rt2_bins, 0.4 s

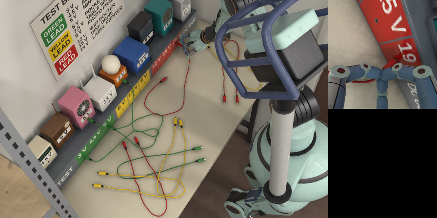R 556 -248 31, 69 7 -72, 45 -82 34, 0, tips 0 -10 133, 6 3 130, -8 4 133. Base. Camera -164 806 1541, 34 -41 -84, -83 -55 -7

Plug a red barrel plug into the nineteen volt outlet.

0 136 128 128 128 128 128 255 128 128 128 128 128 128 128 128 128 128 128 128
